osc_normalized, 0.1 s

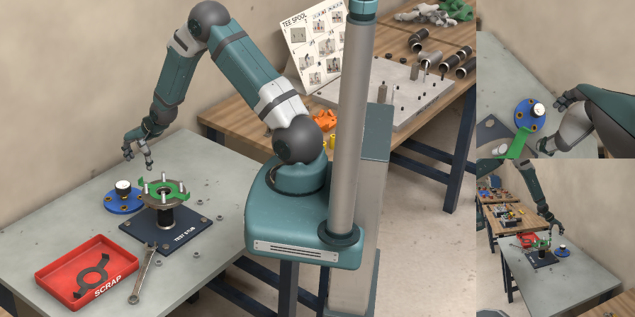R 557 -276 186, -3 -4 -100, 89 -45 -1, 67, tips 15 6 125, 21 88 126, 4 89 125. Base. Camera -112 1333 1333, 19 -81 -55, -97 -23 0

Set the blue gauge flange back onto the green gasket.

[0.124, -0.048, -0.103, 0.016, -0.010, -0.015, -0.25, 0.000, 0.058, 0.001, -0.001, -0.038, -0.002, 0.000, -0.024, 0.000, 0.000, 0.000, 0.000]
